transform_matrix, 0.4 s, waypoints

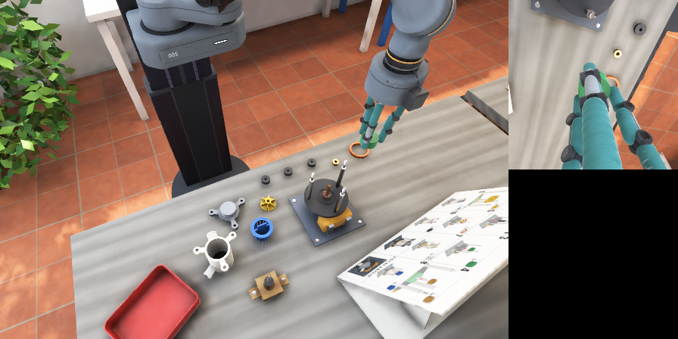R 549 333 1030, 0 -1 -100, -50 -87 1, 37. Base. Camera 894 -88 1581, -55 20 -81, 39 92 -4
matrix: 0.868 -0.496 -0.001 0.549 -0.496 -0.868 -0.014 0.333 0.006 0.013 -1.000 1.030; gripper: 0.037
base: 0.000 0.000 0.000

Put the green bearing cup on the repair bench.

matrix: 0.868 -0.496 0.004 0.543 -0.496 -0.868 -0.006 0.355 0.006 0.003 -1.000 0.915; gripper: 0.031
